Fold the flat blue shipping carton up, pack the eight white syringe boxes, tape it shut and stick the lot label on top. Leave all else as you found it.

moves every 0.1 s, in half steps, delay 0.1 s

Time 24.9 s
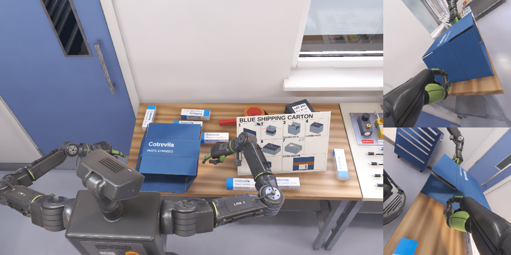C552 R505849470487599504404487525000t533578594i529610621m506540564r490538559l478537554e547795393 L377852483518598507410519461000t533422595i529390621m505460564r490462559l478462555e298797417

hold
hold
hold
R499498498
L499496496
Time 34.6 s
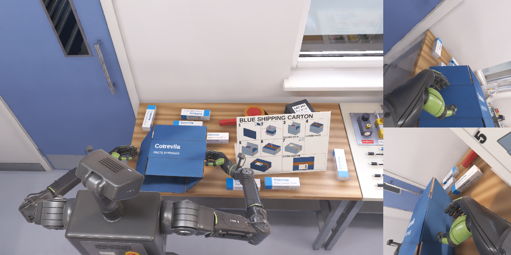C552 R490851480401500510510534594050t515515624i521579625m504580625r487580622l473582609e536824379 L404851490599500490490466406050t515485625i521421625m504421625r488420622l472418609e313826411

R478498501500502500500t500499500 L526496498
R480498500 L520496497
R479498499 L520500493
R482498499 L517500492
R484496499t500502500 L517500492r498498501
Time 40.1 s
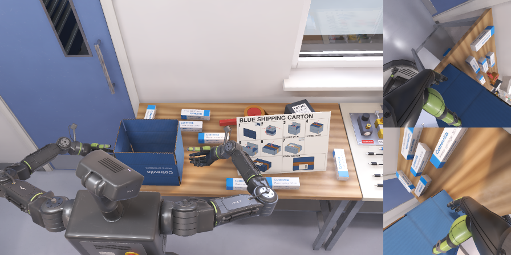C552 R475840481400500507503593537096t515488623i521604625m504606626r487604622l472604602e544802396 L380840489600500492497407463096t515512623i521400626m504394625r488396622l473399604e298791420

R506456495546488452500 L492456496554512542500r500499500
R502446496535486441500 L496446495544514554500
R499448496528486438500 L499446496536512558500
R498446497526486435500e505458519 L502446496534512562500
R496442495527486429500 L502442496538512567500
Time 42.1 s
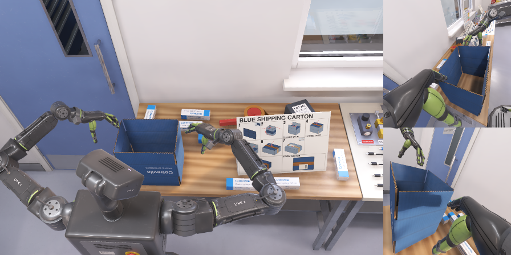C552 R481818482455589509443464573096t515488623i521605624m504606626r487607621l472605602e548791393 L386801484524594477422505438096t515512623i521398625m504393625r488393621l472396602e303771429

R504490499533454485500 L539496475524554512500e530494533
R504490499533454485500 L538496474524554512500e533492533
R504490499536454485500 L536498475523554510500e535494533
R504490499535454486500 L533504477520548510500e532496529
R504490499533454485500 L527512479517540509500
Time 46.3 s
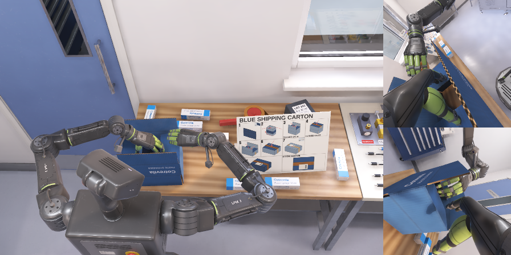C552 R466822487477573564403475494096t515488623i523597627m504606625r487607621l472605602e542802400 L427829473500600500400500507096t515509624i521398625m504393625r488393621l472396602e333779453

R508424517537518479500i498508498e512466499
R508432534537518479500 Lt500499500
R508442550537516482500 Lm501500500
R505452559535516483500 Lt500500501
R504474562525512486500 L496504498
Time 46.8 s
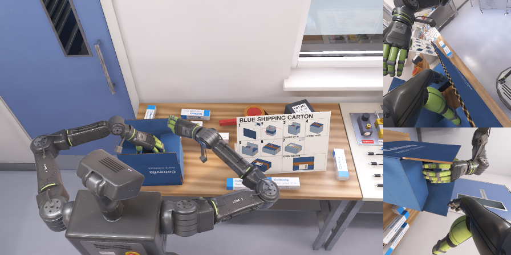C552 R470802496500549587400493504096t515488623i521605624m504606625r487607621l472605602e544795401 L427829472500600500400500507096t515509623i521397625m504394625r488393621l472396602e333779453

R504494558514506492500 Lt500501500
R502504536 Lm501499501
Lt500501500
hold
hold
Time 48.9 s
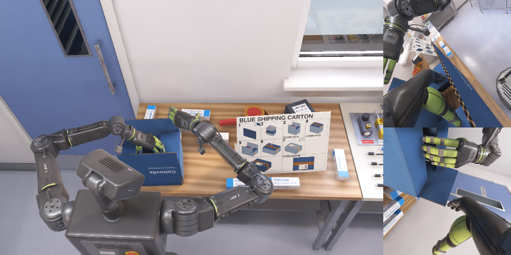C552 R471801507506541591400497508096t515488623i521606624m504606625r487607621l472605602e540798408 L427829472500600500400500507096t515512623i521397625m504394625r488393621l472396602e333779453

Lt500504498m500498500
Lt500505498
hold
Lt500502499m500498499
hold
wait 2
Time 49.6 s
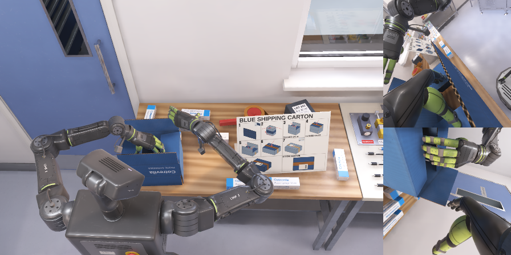C552 R471801507506541591400497508096t515488623i521606624m504606625r487607621l472605602e540798408 L427830472500600500400500507096t515515621i521397625m504394625r488393621l472396602e333779453

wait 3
R498514504500496500500
R498528507500490500500
R499528498
R498524487496496498500
R498524474490498497500
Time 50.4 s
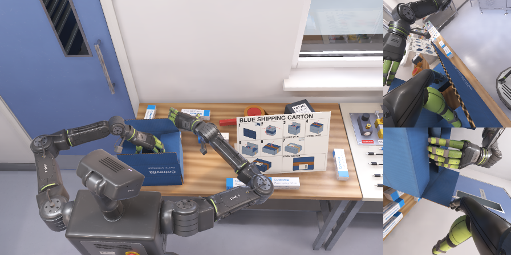C552 R470804508502540592400496504096t515488623i517606624m504606625r487607621l472605602e540799407 L427830472500600500400500507096t515515621i521397625m504393625r488393621l472396602e333779453

R499524466488500497500i506500501 Lm501499500
R497524462486500495500i508500501
R497526462485500494500i510499501
R498530464482500493500i510498501
R497532467481500495500i511498501
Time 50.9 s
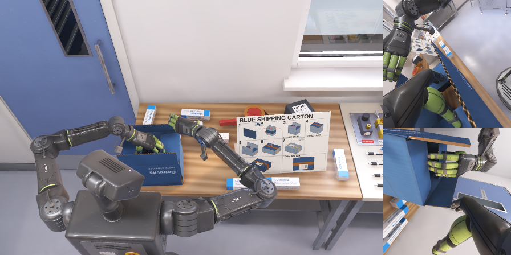C552 R470806500500547588400494503096t515488623i515607623m503607625r487607621l472605602e543797403 L427829472500600500400500507096t515515621i521396625m504393625r488393621l472396602e333779453

R497534470478500494500i511498501
R497534472477498493500i509498501 L494498499
R497530480480500493500i509498501 L494472499m500500501
R496524485482502493500 L493442498498494501500
R496522488484502495500i505497501 L495428496500480500500t501500500
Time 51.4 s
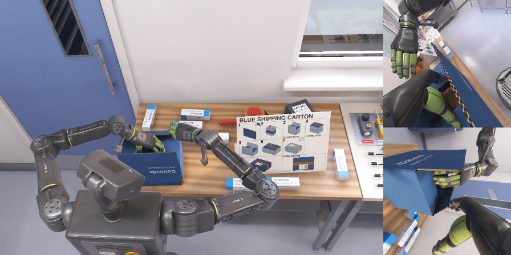C552 R470813492499562578400495503096t515488623i523605624m504607625r487607621l472605602e544796401 L427827473500600500400500507096t514515621i521396625m504393625r488393621l472396602e333778453

R496522488484500495500i503496501 L498426497500466500500t500497502m500501500
R497526490479500496500i502496501 L498426497500452500500
R500530493472500496500i502495501 L499430498500446500500e493436490
R500536497468500497500i501494502 L502438496500444500500e501438492
R501542502468500497500i500493502 L506450491500444500500e511446494
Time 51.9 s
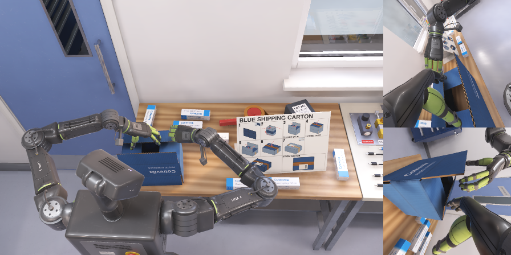C552 R469819489500575566400496504096t515488623i524603625m504607625r487607621l472605602e543796404 L427808472499600500404499473096t515513623i521396625m504394626r488393621l472396602e331764451

R500540503475500497500i500492502 L514470482499444498500e522452499
R500534503485500497500i499491502 L520486477500444497500
R503530500491500494500 L525494473502444499500
Ri503491502 L527498472500444500500
R502524499i504490503 L525498473499444498500
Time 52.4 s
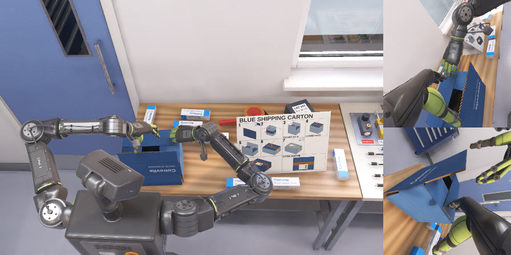C552 R469825489497586552400494504096t515488623i518602625m504607625r487607621l472605602e540797409 L431801468500600500431500428096t515513623i521396625m504394626r488393621l472396602e338752451

Ri505489503 L522500476499446498500
L512500486500466500500e546474500
L502498496
Ri506489503
Ri507489503
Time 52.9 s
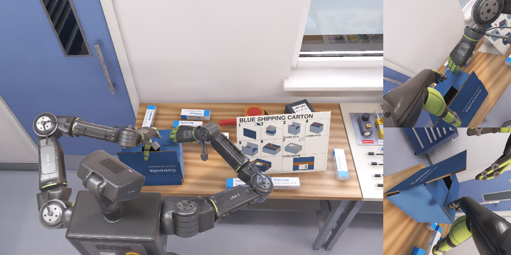C552 R469825489496586551400494504096t515488623i517602625m504607625r487607621l472605602e540798409 L436801463500600500461500408096t515513623i521396625m504394626r488393621l472396602e351745452

hold
Ri507490502
Ri508490502
Ri508490502 L498500501
Ri508490503
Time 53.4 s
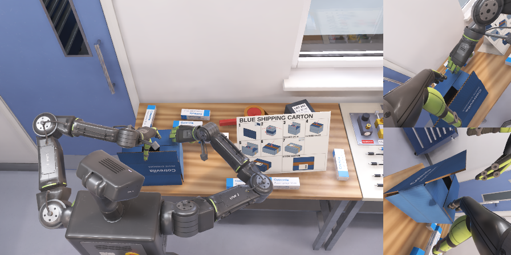C552 R469825490496586551400493504096t515488623i518601625m504606625r487607621l472605602e540798409 L436800463500600500461500408096t515513623i521396625m504394626r488393621l472396602e351745452

Ri509489503
hold
Ri509489502
hold
hold
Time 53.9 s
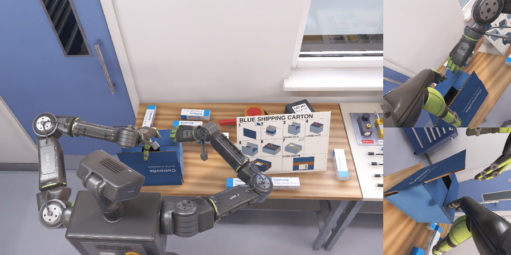C552 R469825490496586552400493504096t515488623i520601625m504606625r487607621l472605602e540798409 L436801463500600500461500408096t515513623i521396625m504394626r488393621l472396602e351745452

Ri508489502
hold
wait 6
L496520508t500497501i500502501m500502500r500503500l500502501
L495540516t500487502i500512501m500512500r500512500l500509505
L495542524r500512500
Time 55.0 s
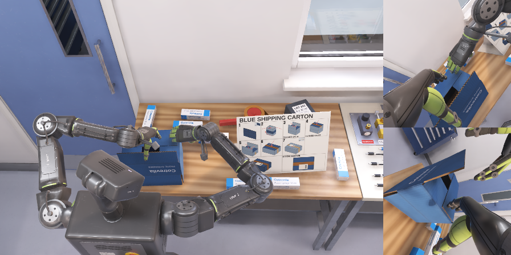C552 R469825490496586552400493504096t515488623i521602625m504606625r487607621l472605602e540798409 L436801463500600500461500408096t515513623i521396625m504394626r488393621l472396602e351746453

L497530532t500488500i500510499m500511499r500512500l501507503
L499520541t500491499i500509499m500511499r500512500l501511503
L499514548t500491500i500503500m500510500r500505500l500505502
L499516551t500502500i500504500m500505500r500505500l499504500
L498524550t500493501i500503500m500499500r500505500l499502499
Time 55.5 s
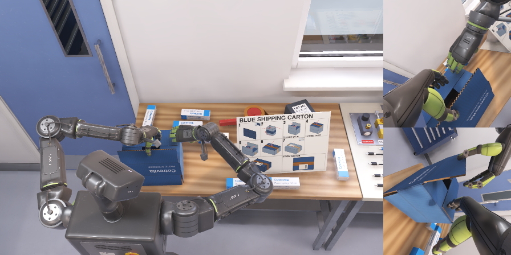C552 R469825490496586552400493504096t515488623i521602625m504607625r487607621l472605602e540798409 L436810473500600500461499408070t515498624i521414625m504413625r488413622l473413610e350752455

L498538544t500475500i500511500m500502500e502520506
L498546537t501455495i500518498m500507499
L499550526t502456493i500517498m500509499
L502548519t500501499i500491500m500499500r500498500l500498500
L500548510t498519501
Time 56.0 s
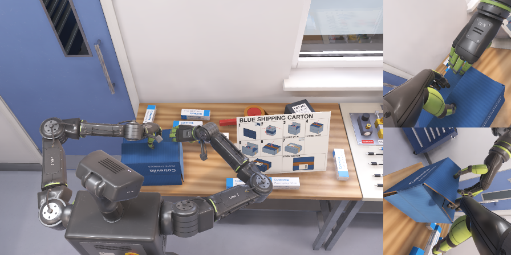C552 R469825490497586552400493505096t515488623i521601625m504606625r487607621l472605602e540798409 L436819483500600499461499408033t517473623i521431624m504420624r488418622l472415609e351758456

Ri507489503 L498542504t498529503
R502526496496500488500 L496528498t499521500r500499500
Lt500515499
Lt500513499
hold
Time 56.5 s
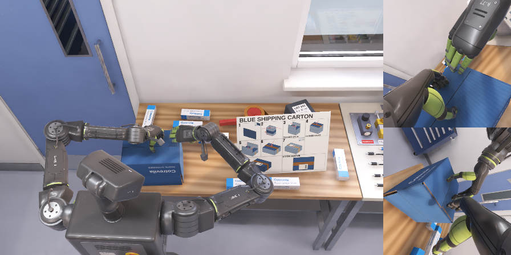C552 R469825489496586551400493504096t515488623i522602625m504607625r487607621l472605602e540798409 L436826485500600500461500408061t515492624i521416625m504416625r488415622l472413609e351763457

Lt500496501i500504500m500501500
Ri505489502 Lt501478500i500510500m500505500
Lt502464496i500517498m500509499
Lt503461493i500517498m500509499
Lt502472495i500506499m500503499
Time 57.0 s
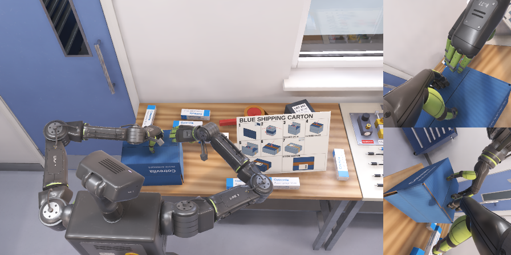C552 R469825490496586552400493505096t515488623i520601625m504606625r487607621l472605602e540798409 L436826484500600499461499408051t514489624i521425625m504421625r488415622l472413609e351763457

Lt499521502i500484501m499491501
Lt498536505i500478502m499488502
Lt498539503i500476502m499488502
Lt498532500i500490501m500496501
Lt498526498i500502500m500501500
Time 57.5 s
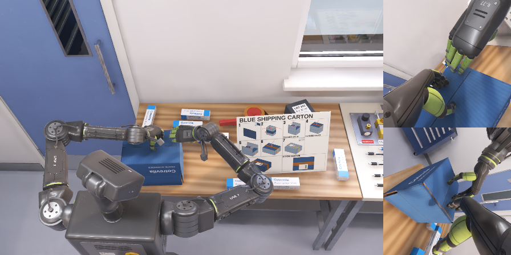C552 R469825489496586551400493504096t515488623i522602625m504606625r487607621l472605602e540798409 L436826485500600501461501408056t516484624i521413625m504414625r488415622l472413609e351763457

Li500506500
Lt499506498m500504500
Lt500499500
Ri504489503 Lt500495501m500505500
Lt500492501
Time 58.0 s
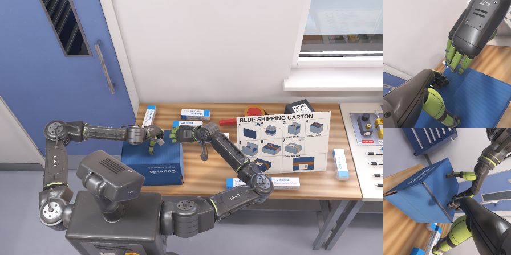C552 R469825489496586551400493504096t515488623i522602625m504606625r487607621l472605602e540798409 L436826485500600501461501408079t515508622i521415625m504413625r488415622l472413609e351763457

Lt500489501i500501500m501505500
Lt500488501i500502500
Ri505490502 Lt500487500
Lt500488500i501503500m500503501
Ri506491502 Lt500488500
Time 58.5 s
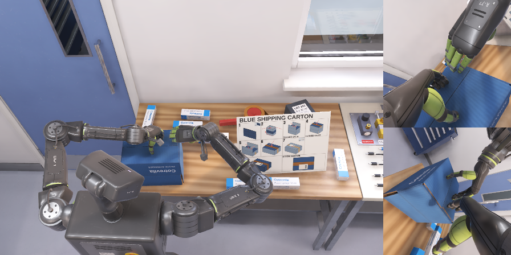C552 R469825489496586551400493504096t515488623i520601626m504606625r487607621l472605602e540798409 L436826484500600500461500408068t515499624i521414625m504416625r488415622l472413609e351763457

Lt501489500
Lt501490500
Ri506490502 Lt501490500i499499500
Lm500502500
hold
Lt501492500
Ri507489503 Lm500502500
Lt501492501
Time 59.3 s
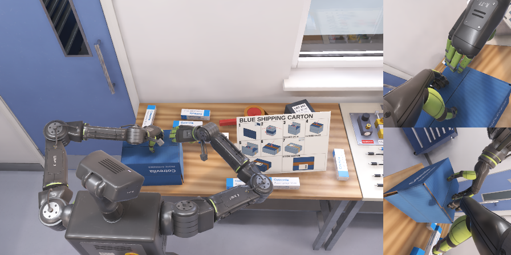C552 R469825489496586551400493504096t515488623i520602625m504607625r487607621l472605602e540798409 L436826484500600500461500408059t514491624i521416625m504416625r488415622l472413609e351763457

hold
Lm500501501
Ri507490502 Lt502493500
Lt502494500
Lm500499500
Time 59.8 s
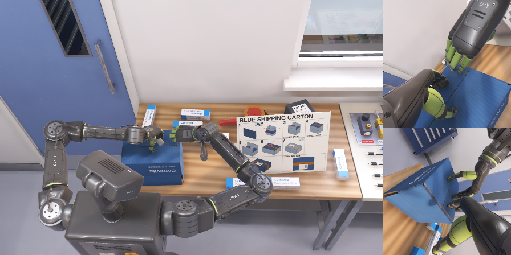C552 R469825489497586551400493505096t515488623i520602625m504606625r487607621l472605602e540798409 L436826484500600500461500408058t514489625i521416625m504417626r488415622l472413609e351763457

R503510500496510488500
R505482504498530487500 Lt502495500
R522474513499548486500 Lm500499500
R549486528503558488500i503493501 Lm500498500
R568506536506560491500i496509498 Lt502495500
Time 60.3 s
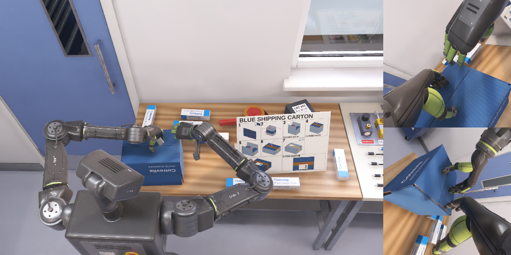C552 R473822492514586549405499530096t515488623i527592627m504606625r487607621l472605602e540796410 L436826485500600499461499408058t515490624i521416625m504417625r488415622l472413609e351762457

R575522539504558492500i495513497 Lt502496500
R577528542504556492500i494512497 Lm500498501
R576530543505556494500 Li501500500m500498501
R576532543505556494500 Lt503497500m500497501
R578532543505556494500e483512521
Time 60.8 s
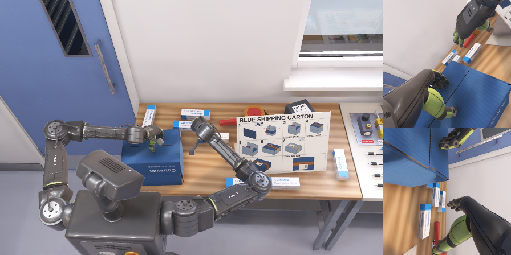C552 R495828503543583536434502575096t515488623i521605624m504606625r487607621l472605602e539798410 L436826485500600500461500408058t514489624i521416625m504417625r488415622l472413609e351762457

R578532543505554494500e480514523
R578530543505554494500
R577532545504556495500 Lt503497501
R578530546504556495500 Lt503498501m499496501
R561522534504542495500
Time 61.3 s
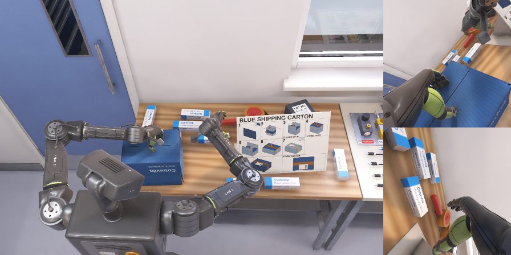C552 R517837514559580511481501598096t515488623i521606624m504606625r487607621l472605602e532802417 L436826485500600500461500408058t515490624i522416625m504417625r488415622l472413609e351762457

R528510514502518496500 Li499500500
Lm500495501
R499498498
Lt504498500
Lt504499500
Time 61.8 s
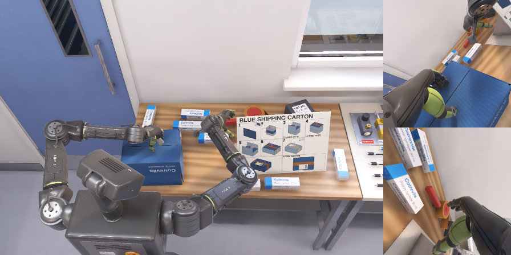C552 R523839517561579504494500600096t515488623i521606624m504606625r487607621l472605602e528804422 L436826485500600500460500408059t515489625i521416625m504416625r488415622l472413609e351762457

hold
hold
hold
Lt504500500
hold
R499498498500502500500 Lm500495501
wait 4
L497514492t503500500 B501500500
L497514490 B503500500
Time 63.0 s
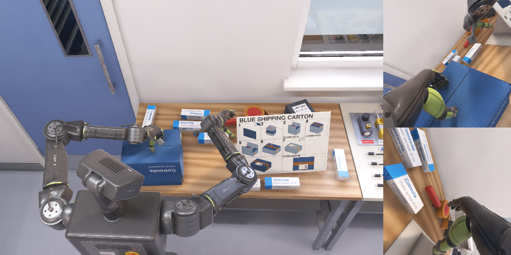C552 R523839517561579503495500600096t515488623i521606624m504606625r487607621l472605602e527804422 L436826485500600500460500408059t515490624i521416625m504416625r488415622l472413609e351762457

L498514487t503501500 B505500500
L495514484m499495501 B506499500
L494514479 B508499500
L495514474e500500500 B510499500
L494514472t503501501 B511499500
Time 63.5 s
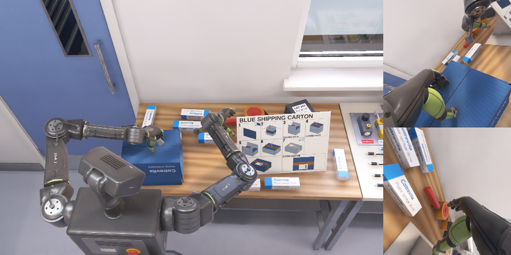C552 R524840520561579503495500600096t515488623i521606624m504606625r487607621l472605602e528804425 L436826484500600500460500408060t515490624i521416625m504415625r488415622l472413609e351762460

L493514470 B513499500
L493514468 B514499500
L492514466 B515499500
L491514464m500496501 B515499500
L492514463 B515498500
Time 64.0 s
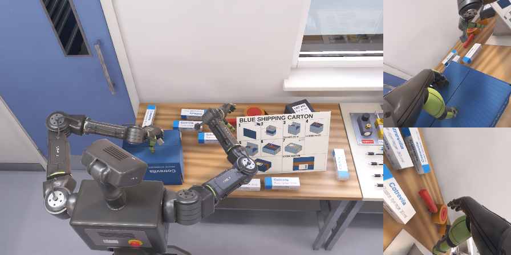C552 R525840528561579503495500600096t515488623i521606624m504606625r487607621l472605602e529804432 L436826485500600500460500408061t515491624i521416625m504415625r488415622l472413609e351761466

L492516463 B516498500
L491516462m500497501 B516499500
L492516463t503499501e501504502 B516499500
L491516464e506500501 B515498500
L492516466t503498500 B514498500
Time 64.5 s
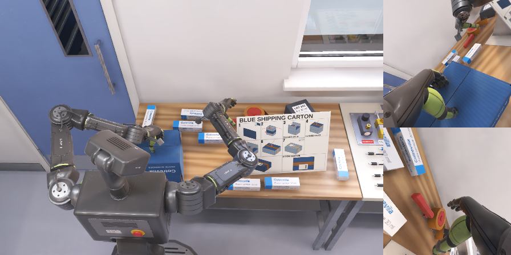C552 R526840536561579503495500600096t515488623i521606624m504606625r487607621l472605602e530804440 L436825485500600500461500408061t516492625i521416625m504415625r488415622l472413609e352761475

L492516466500500500500 B513499500
L493516468 B513499500
L493516470t502497500 B512499500
L493516475 B510499500
L494516479 B508500500
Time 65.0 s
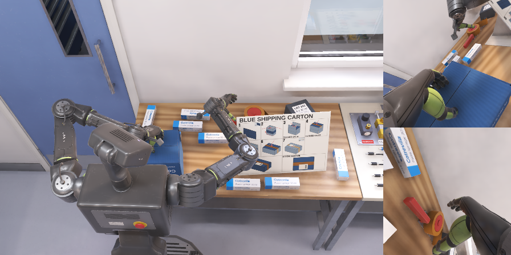C552 R528840543561579503495500600096t515488623i521606624m504606625r487607621l472605602e532804447 L436825484500600500460500408062t516492624i521416625m504415625r488415622l472413609e354760482

L495516481 B506500500
L495516484 B505499500
Lt502496501
L497516492m500498501
hold
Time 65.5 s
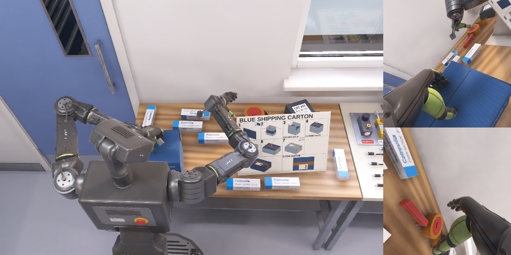C552 R528840546561579503495500600096t515488623i521606624m504606625r487607621l472605602e532804451 L436825485500600500460500408062t515492624i521416625m504415625r488415622l472413609e355760485

hold
Lt502496500
hold
hold
L499498498
Lm501499501
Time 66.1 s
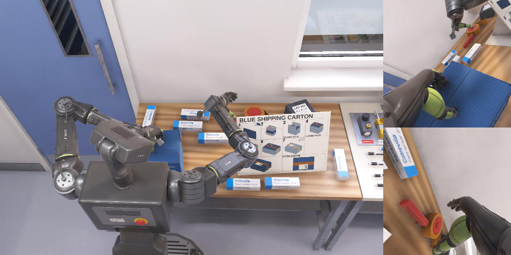C552 R528840546561579503495500600096t515488623i521606624m504606625r487607621l472605602e532804451 L436825484500600499460499408061t515491625i521416625m504414625r488415622l472413609e355760485

Lt501496500
L498506497
Lm500499500
hold
Lt500496500
hold
Li501500500
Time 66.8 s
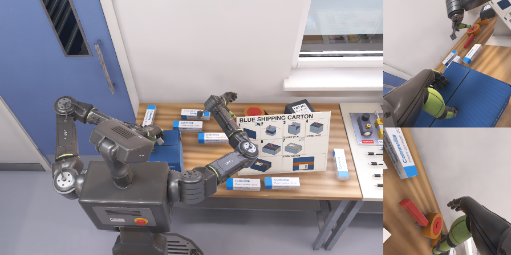C552 R528840546561579503495500600096t515488623i521606624m504606625r487607621l472605602e532804451 L436825485500600500461500408060t516491625i521416625m504415625r488415622l472413609e355760485

hold
Lt499496499
hold
Rt500502501i500499501m500499500r500498500l500499501
R499522498t500517501i500484501m500488499r500487500l500491505
R499558496t500516501i500484501m500488500 Lt499497500
R499560496t500512501m500488500r500488500l500492504
R498528497i500490499m500488500r500487500l500490503 Lt499498501m501500501
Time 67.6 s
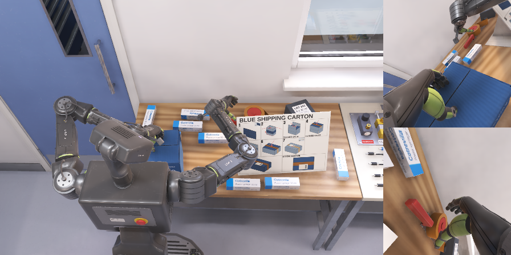C552 R528846546561579503495500600081t515499624i521592626m504597625r487596621l472598606e532806450 L436825485500600500461500408059t515490624i521416625m504415625r488415622l472413609e355760485

Rt500502498i500489500m500488500r500487500l500489503
Ri500494500m500489500r500495500
Rt500506499i500496500m500495500r500496500l500494500 Lt499498500
Rt500501500m500499500
Rt501514500i500491500m500497500r500497500 Lm500499500
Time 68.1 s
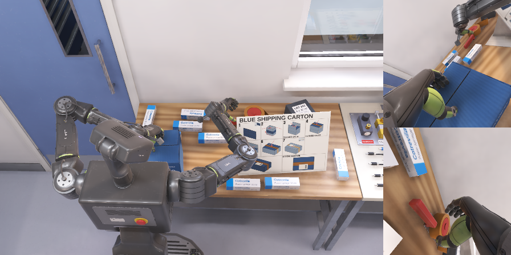C552 R528850545561579503495500600058t515508624i521580625m504581625r487582621l472583609e531808449 L436825485500600500461500408059t515490625i521416625m504416625r488415622l472413609e355760485

R500496500t500505500i500499500m500498500 Lt499499500
Rt500504500i500502500m500499500
hold
hold
Li499500500
Re493510500
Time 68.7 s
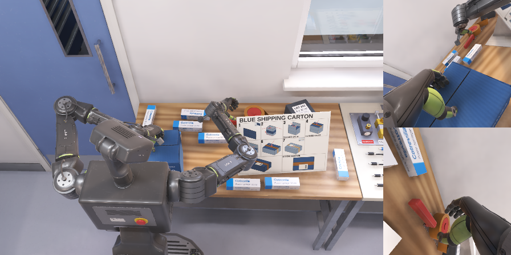C552 R529849546561579503495500600050t515514624i521579625m504579625r487580621l472582609e531808449 L436825485500600500461500408059t515490625i521416625m504416625r488415622l472413609e355760485

R497498500e483530498 Lt499500500
Re474542495
R496498498e471544495 Lt499500500m500499501
Re466544495
Re462544496
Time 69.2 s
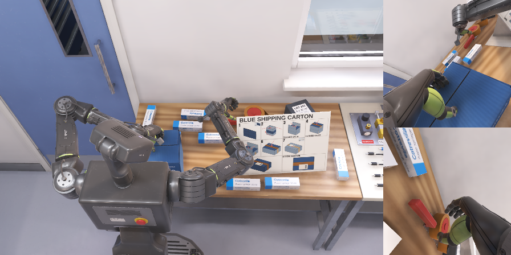C552 R528849546561579503495500600051t515514624i521579625m504579625r487580621l472582609e527815448 L437825485500600500461500408059t515490624i521416625m504416625r488415622l472413609e355760485

R497496500e459542499
Re456540498 Lt499500500i501500500
Re453538501
Re450532500
Re447530503 Lt499501500
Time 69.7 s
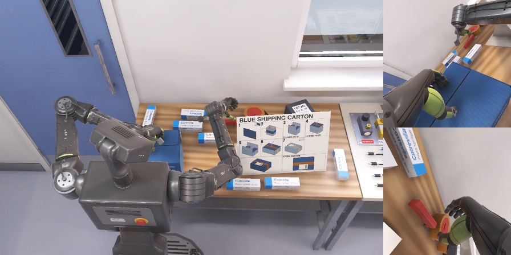C552 R529849546561579503495500600051t515514624i521579625m504579625r487580621l472582609e516827447 L437825485500600500461500408059t515490624i521416625m504416625r488415622l472413609e355760485

Re444526505 Lm500498500
Re461518505
hold
hold
hold
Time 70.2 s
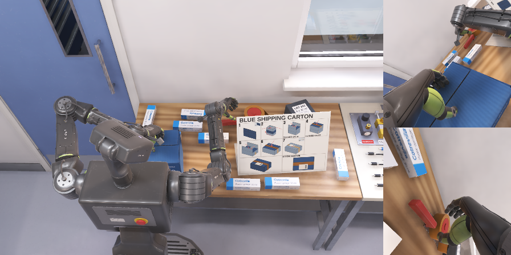C552 R528850546561579503495500600051t515514624i521579625m504579625r487580621l472582609e505832448 L436825485500600500461500408059t515490624i521416625m504416625r488415622l472413609e355760485

R497520502t500505500i500495500m500495500r500495500l500494500 Li499500500m500498501
R496544508
R496554505i500495500m500495500r500495500l500494500
R497550502t499500500i500499500m500499500r500497500
R497546500t500511498i500495499m500497499 Lt499501500
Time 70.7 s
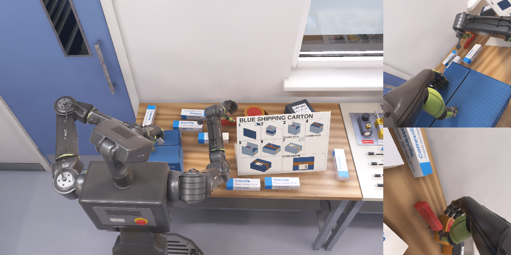C552 R528858547561579503495500600041t515518625i521574625m504575625r487575622l472576609e504833447 L436825485500600500461500408059t515490624i521416625m504416625r488415622l472413609e355760485

R497542500t500503500i500498500m500498500
R499536498t501513497i500493499m500496499r500499500 Lt499502500
R498526497t500497501i500501501m500500501 Li501500500
R498514497 Lm500497501
hold
